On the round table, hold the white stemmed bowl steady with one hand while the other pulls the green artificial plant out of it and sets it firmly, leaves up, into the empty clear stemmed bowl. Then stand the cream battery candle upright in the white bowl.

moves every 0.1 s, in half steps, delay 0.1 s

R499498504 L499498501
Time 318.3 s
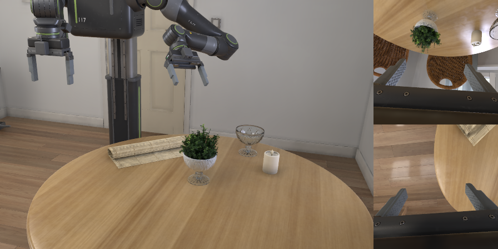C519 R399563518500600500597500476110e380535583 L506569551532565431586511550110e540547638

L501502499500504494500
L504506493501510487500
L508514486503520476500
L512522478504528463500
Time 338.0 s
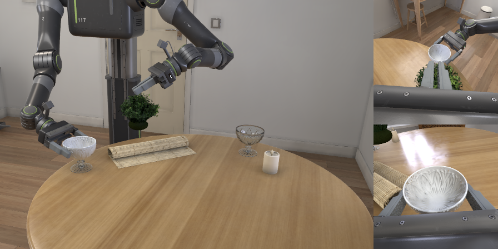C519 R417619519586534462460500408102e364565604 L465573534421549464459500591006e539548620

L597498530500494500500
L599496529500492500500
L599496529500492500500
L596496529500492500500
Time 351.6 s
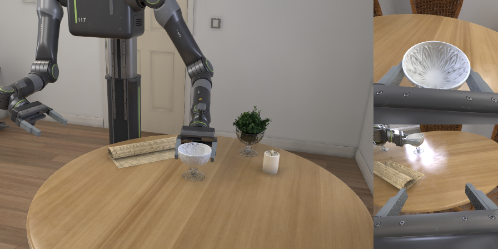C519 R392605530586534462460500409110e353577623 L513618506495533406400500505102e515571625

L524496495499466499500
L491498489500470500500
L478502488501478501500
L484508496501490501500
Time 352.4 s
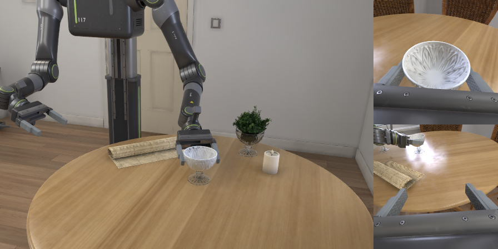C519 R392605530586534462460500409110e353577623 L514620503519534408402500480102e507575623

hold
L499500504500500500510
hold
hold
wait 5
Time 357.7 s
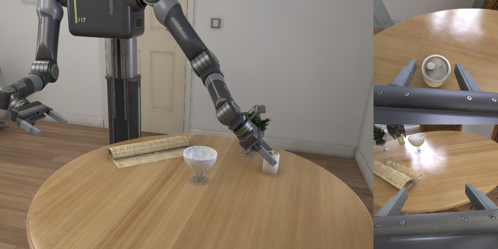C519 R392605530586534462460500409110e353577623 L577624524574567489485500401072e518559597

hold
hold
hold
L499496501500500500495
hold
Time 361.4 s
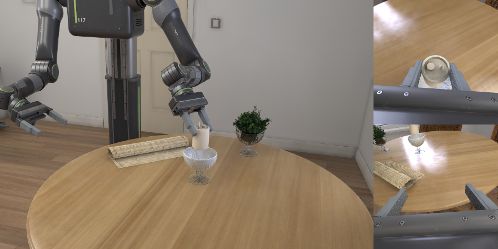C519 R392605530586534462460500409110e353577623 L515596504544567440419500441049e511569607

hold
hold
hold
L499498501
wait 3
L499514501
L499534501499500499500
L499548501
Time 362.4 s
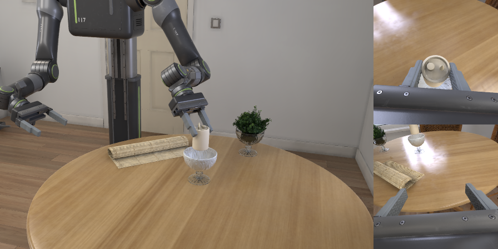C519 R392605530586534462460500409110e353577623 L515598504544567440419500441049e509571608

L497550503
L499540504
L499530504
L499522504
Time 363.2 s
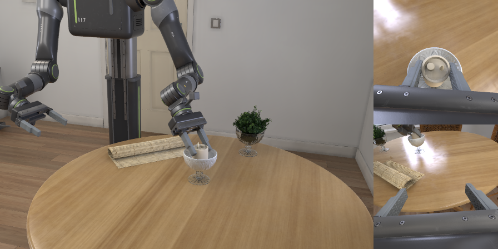C519 R392605530586534462460500409110e353577623 L515612504545566440419500441049e505574609

L499502504
L499502504500500500513
hold
L499502504501500501500
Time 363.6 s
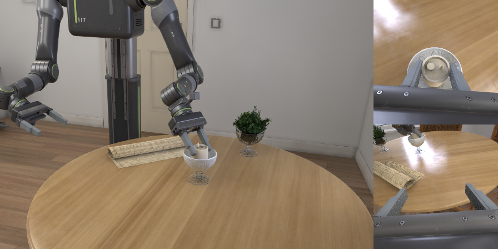C519 R392605530586534462460500409110e353577623 L515612504544566440419500441049e505574609

hold
hold
hold
L499494504
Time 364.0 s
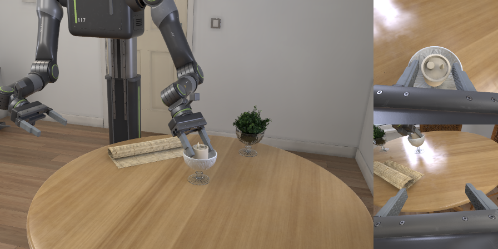C519 R392605530586534462459500409110e353577623 L515613504544567440419500441062e505574609

L492484512
L484470523499500499500
L475456536
L469448542500500500540
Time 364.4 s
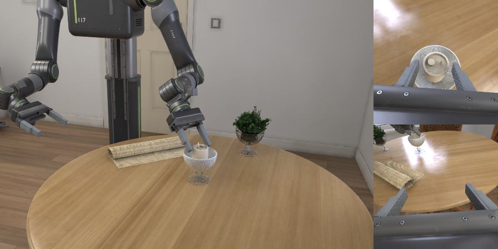C519 R392605530586534462460500409110e353577623 L511607509544567440419500441062e505574613

L475442536500498500540
L481440526500498500540
L489452515500500500540
L493468507500502500534
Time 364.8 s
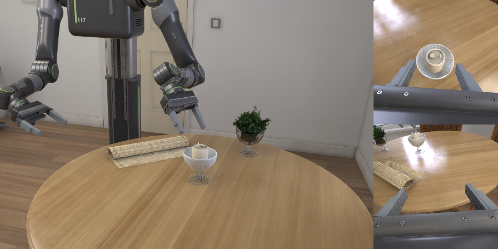C519 R392605530586534462460500409110e353577623 L507595515544567440420500441090e507574615

L496482504
L499492501500500500500
hold
hold
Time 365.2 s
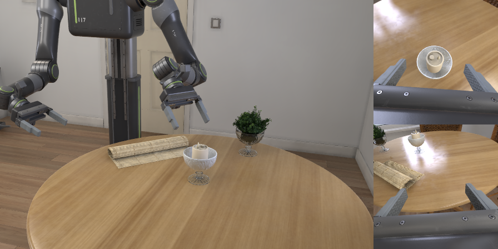C519 R392605530586534462460500409110e353577623 L507593515544567440419500441110e508573614

hold
hold
hold
hold
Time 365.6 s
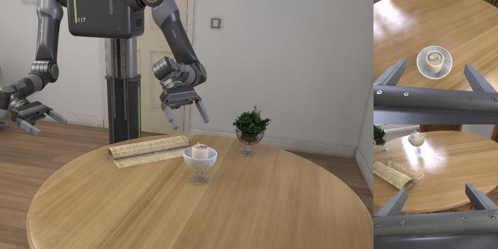C519 R392605530586534462460500409110e353577623 L507593515544567440419500441110e508573614

hold
hold
hold
hold
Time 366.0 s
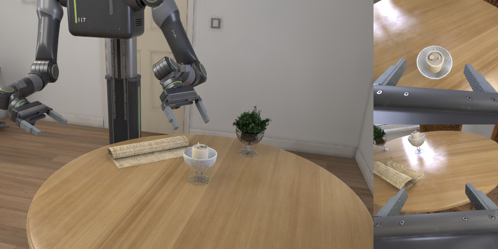C519 R392605530586534462460500409110e353577623 L507593515544567440419500441110e508573614

done
